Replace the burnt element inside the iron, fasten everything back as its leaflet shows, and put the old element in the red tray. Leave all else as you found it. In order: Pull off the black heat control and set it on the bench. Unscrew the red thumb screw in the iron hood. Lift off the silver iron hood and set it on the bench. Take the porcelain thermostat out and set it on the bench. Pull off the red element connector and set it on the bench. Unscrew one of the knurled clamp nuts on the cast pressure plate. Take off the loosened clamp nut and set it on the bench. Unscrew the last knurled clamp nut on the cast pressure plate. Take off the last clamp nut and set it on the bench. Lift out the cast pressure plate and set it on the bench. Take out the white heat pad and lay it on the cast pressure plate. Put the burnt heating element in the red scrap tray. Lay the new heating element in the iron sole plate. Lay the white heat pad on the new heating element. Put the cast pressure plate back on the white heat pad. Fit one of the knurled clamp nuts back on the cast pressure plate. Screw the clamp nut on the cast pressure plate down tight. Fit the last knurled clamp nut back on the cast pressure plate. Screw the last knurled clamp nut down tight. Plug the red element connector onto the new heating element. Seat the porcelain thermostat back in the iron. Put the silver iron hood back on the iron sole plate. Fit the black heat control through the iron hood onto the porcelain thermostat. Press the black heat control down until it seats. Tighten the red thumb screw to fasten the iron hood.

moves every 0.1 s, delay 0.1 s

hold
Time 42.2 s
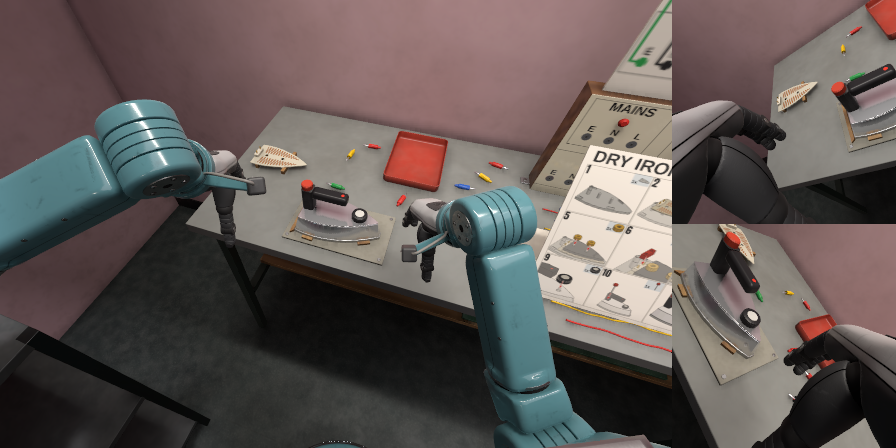C550 R539615337500600500488500599096t515488623i521606624m504606625e565610260 L462592337500600500512500401096t515512623i524395624m506394625e401564282

hold
Li501500500
Li502500500m501500500
Lm502500500
Li502500500
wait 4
Rm500498500
Ri498500500m500481499
Ri496500500m500456485
Ri495500500m501444462
Rm502457456
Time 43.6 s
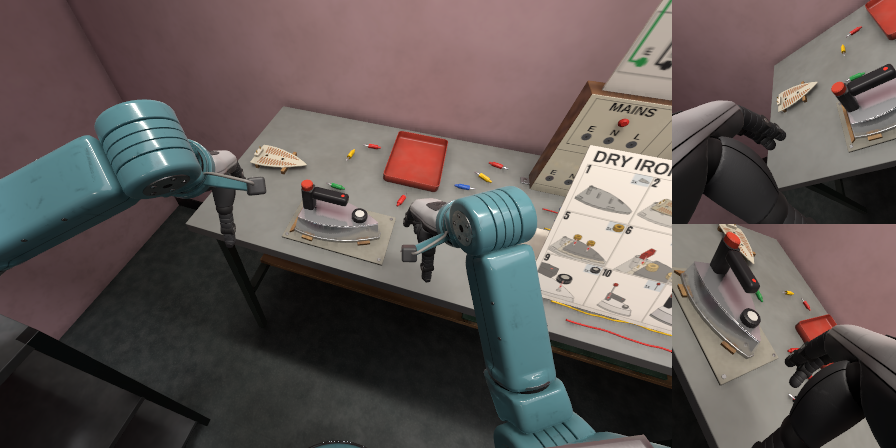C550 R539615337500600500488500599081t515488623i518606624m504563611e565610260 L462592337500600500512500401096t515512623i524395624m506394625e401564282

Ri498500500m502481468
hold
Rm501499493
Rm500500495
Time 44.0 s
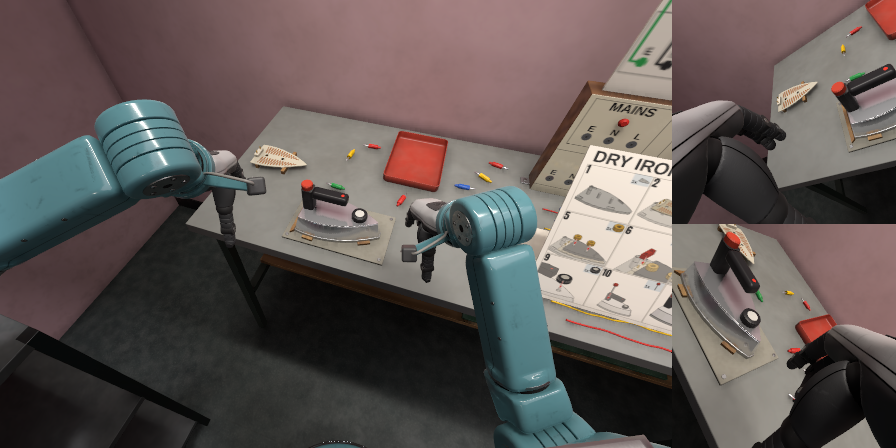C550 R539615337500600500488500599072t515488623i516605624m506544578e565610260 L462592337500600500512500401096t515512623i524395624m506394625e401564282

R499499501
R495495502501499501500
R489489505502498503500e503497510
R482482508504497504500e507495517
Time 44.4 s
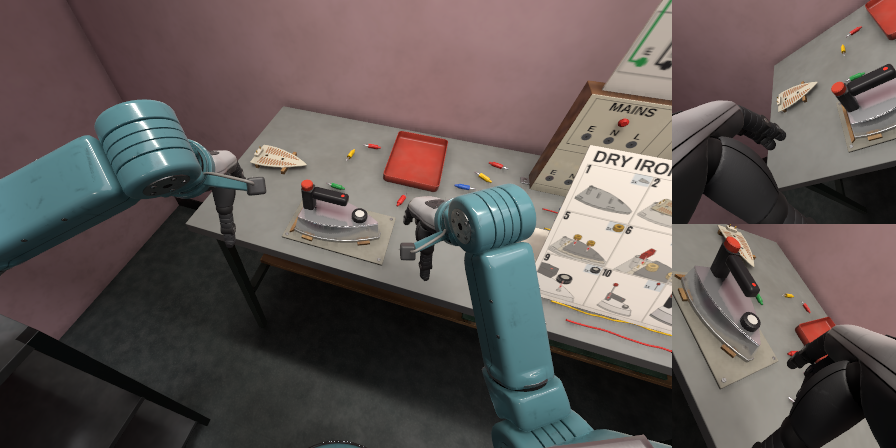C550 R537612338498600502487498599072t515488623i516605624m506544574e565609262 L462592337500600500512500401096t515512623i524395624m506394625e401564282

R476476511505496505500e508493523
R470470511506495506500e508489529
R466466509506494507500e509485534
R464463506505493507500e511481537
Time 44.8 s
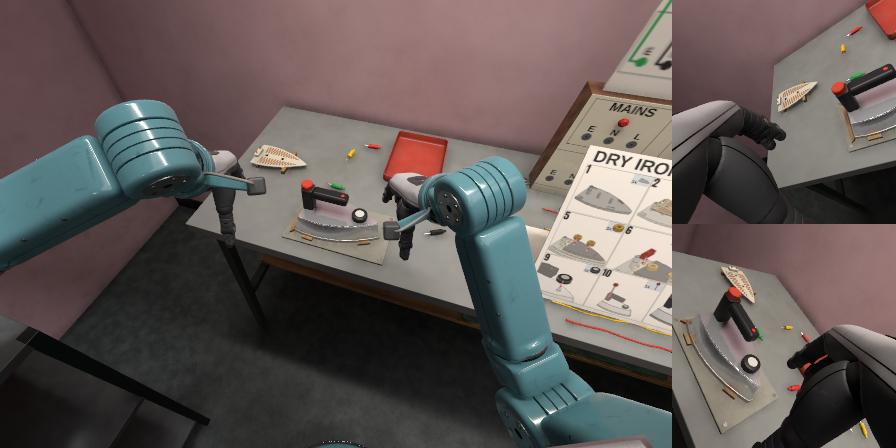C550 R524600342490599509480489597072t515488623i516605624m506544574e568605274 L462592337500600500512500401096t515512623i524395624m506394625e401564282

R464463502504492506500e513476540
R466464498503492505500e515471541
R470468495501493504500e516466541
R476473493500495502500e517461540
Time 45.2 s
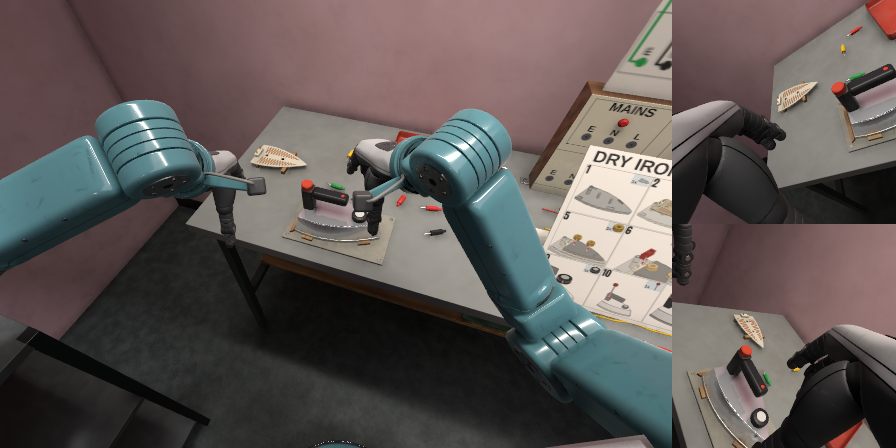C550 R511587342483598512472483595072t515488623i516605624m506544574e572597287 L462592337500600500512500401096t515512623i524395624m506394625e401564282

R483478492498497499500e518457537
R491483492497500498500e519453533
R499487493496504496500e520450529
R508491495495507495500e520450523
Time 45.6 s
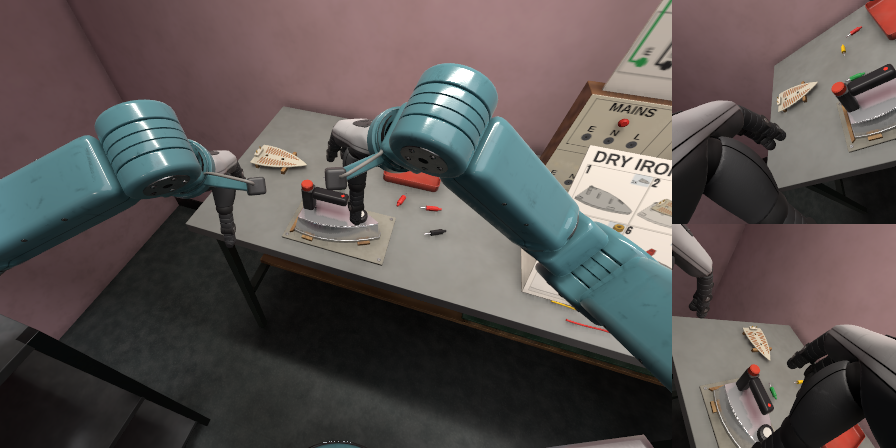C550 R505578338486599509471487595072t515488623i516605624m506544574e581573306 L462592337500600500512500401096t515512623i524395624m506394625e401564282

R515493499494510495500e520450517
R520494501495512495500e520452512
R524494502496514495500e519454508
R526494503496515496500e517458504
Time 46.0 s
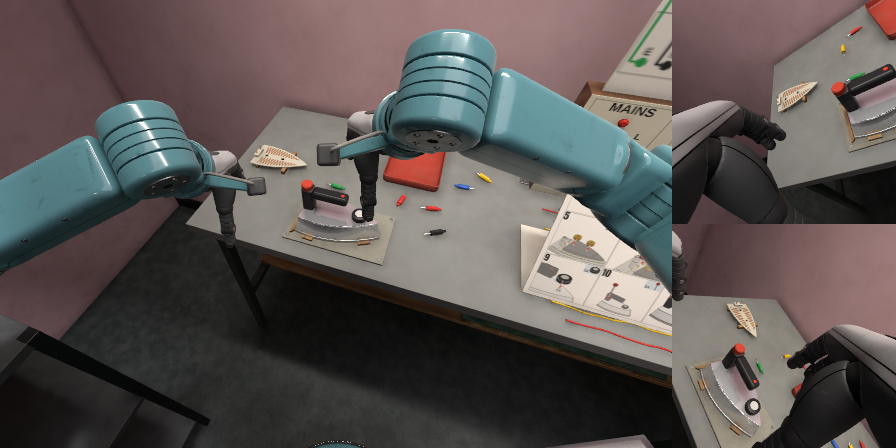C550 R513575338495600504487495599072t515488623i516605624m506544574e589553311 L462592337500600500512500401096t515512623i524395624m506394625e401564282

R527494504496515497500e516463500
R526494504497515497500e514468498
R523494503498514498500e511473497
R519495502499511498500e508479497
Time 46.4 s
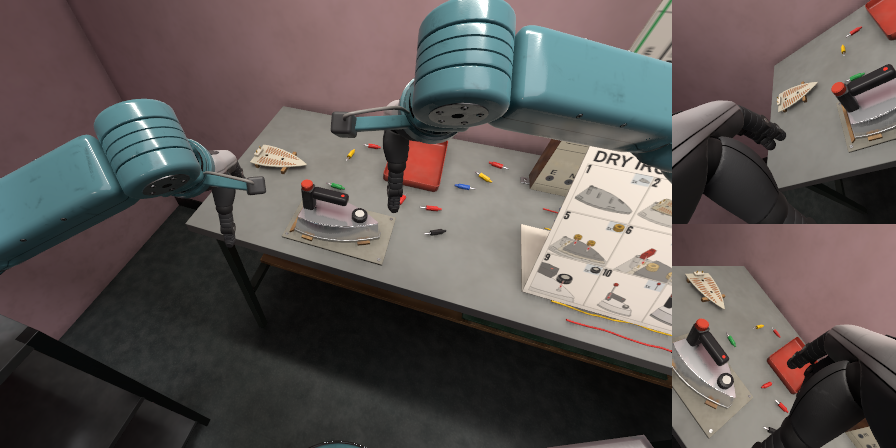C550 R524573339499600501509500600072t515488623i516605624m506544574e595539311 L462592337500600500512500401096t515512623i524395624m506394625e401564282

R514496502499508499500e507485497
R510497501500506499500e504490498
hold
hold
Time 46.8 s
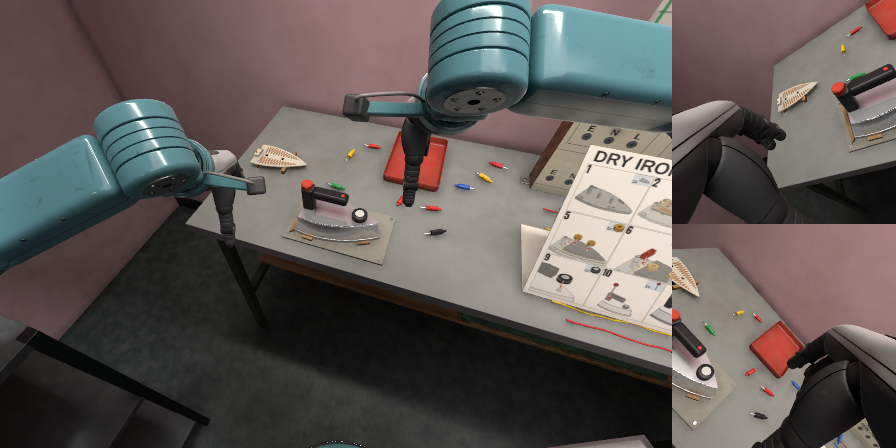C550 R529572340500600500518500598072t515488623i516605624m506544574e597535310 L462592337500600500512500401096t515512623i524395624m506394625e401564282

hold
Rt500503501i499497501 L491492498t500497501i500506501m500503500
R500500501499499501500t500509501i499492501e501496499 L481483495t500492501i500512501m500509500
Rt500511501i500489501e503494498 L471475492t500489501i500514501m500512500
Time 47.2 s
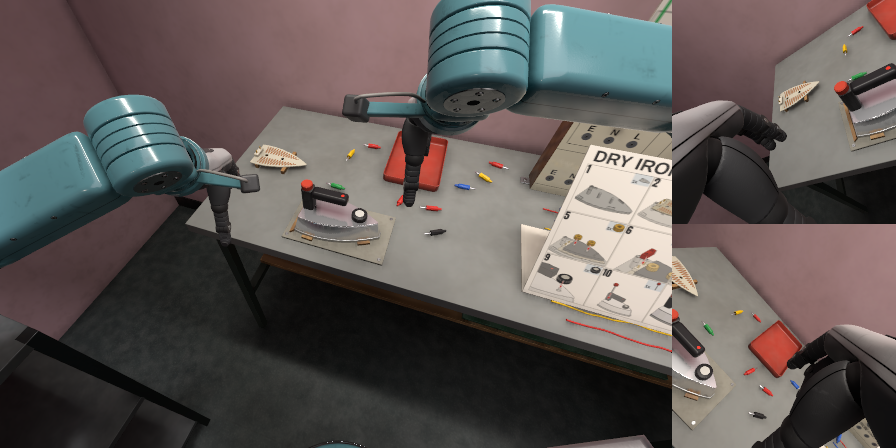C550 R529572340500600500517500599067t515491624i515602625m506544574e597534310 L458588336500600500512500401095t515509624i524401626m506397625e398562281

R500500500500500500500t500511500i500488500 L466470491t500488500i500512500m500512500
Rt500511500i500488500 L463467491t500489500i500511500m500512500
Rt500512500i500487500 L462467490t500488500i500511500m500512500
Rt500514500i500488500 L461467490t500486500i500511500m500512500
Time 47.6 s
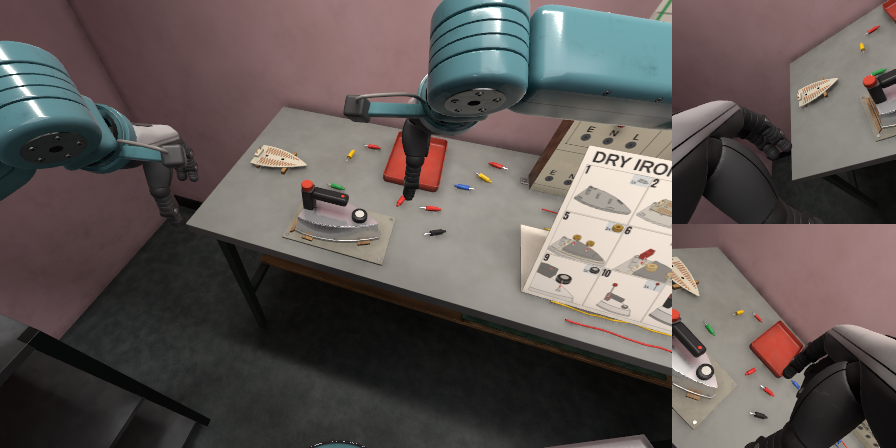C550 R529572340500600500517500599044t515505624i515586625m506544574e597534310 L443576332500600500512500401065t515495624i524416626m506413625e387555273

Rt500507500i500494500m500500499 L462468490t500488500i500505500m500512500
Rt501523497i502479497m500500497 L468471492t500496500i500505500m500505500
Rt500501500i500498500m500499500 L475477494t500497500m500505500
Rt500507499i500492499m500500501 L485487497t500502500i500501500m501500500
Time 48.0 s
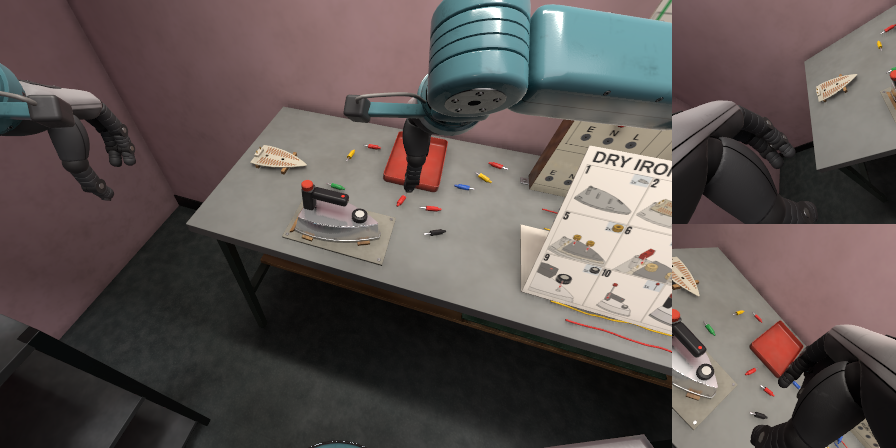C550 R529572340500600500517500599018t516523623i516569624m506544573e597534310 L429564328500600500512500401046t515485624i524424626m506423625e380549265

Rt499493501i499509501 Lt500488499i499506499m500507499
Lt500499500i500501500m500501500
Lt500491499i500504499m500505499
Rt500498500 Lt500503500i500498500m500498500
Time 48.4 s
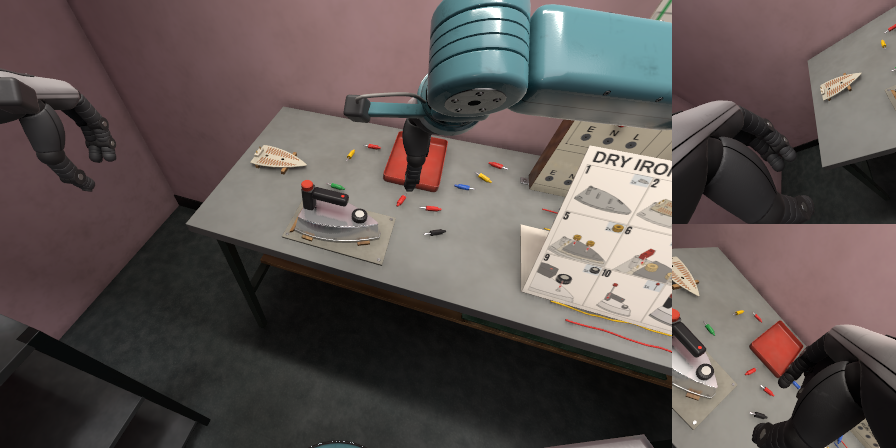C550 R529572340500600500517500599028t515517624i515577625m506544574e597534310 L428562328500600500512500401038t515480624i523427625m506426625e379548264

Li500498500 B503502498
B511509494
B522518488
B533527482
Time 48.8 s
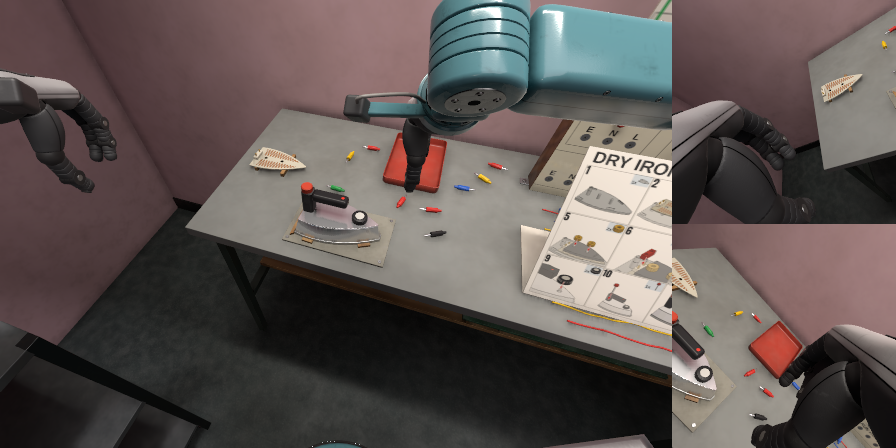C550 R529572340500600500517500599030t515516624i515578625m506544574e597534311 L428562328500600500512500401041t515482624i524425625m506425625e378548265

B541533478
L499501501 B545535475
B544535475
B541533477
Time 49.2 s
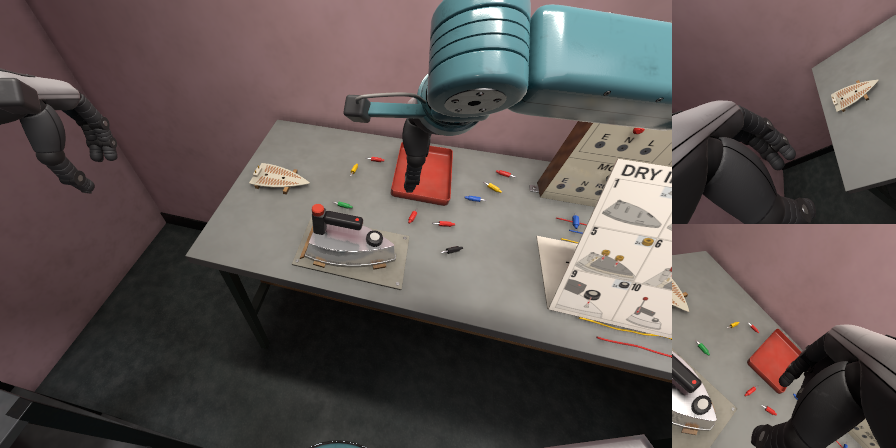C550 R529572340500600500517500599030t515516624i515578625m506544574e597534309 L428563328500600500512500401042t515482624i524425625m506425625e379548264

B535528481
B525520486
B514511492
hold
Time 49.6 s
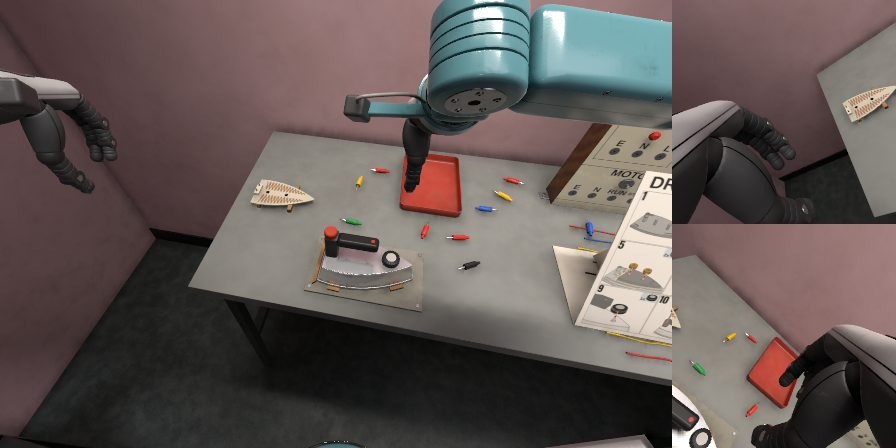C550 R529572340500600500517500599030t515516624i515578625m506544574e598533309 L428563328500600500512500401042t515482624i524425625m506425625e380548263

hold
hold
hold
hold
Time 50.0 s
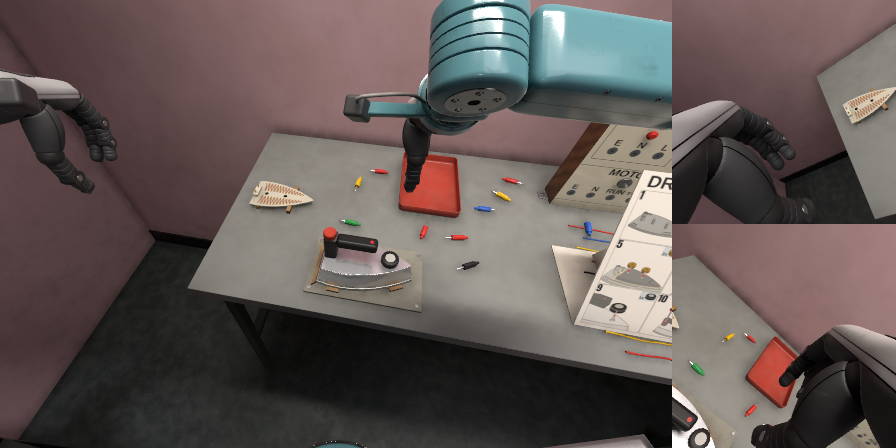C550 R529572340500600500517500599030t515516624i515578625m506544574e597534310 L428562328500600500512500401042t515482624i524425625m506425625e379548264

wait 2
R500501500 L500501500
R500505501e499513502 L500505501e501508502
R500511501e498525504 L500511501e501516504
R500518501e497533505 L500517501e501523505
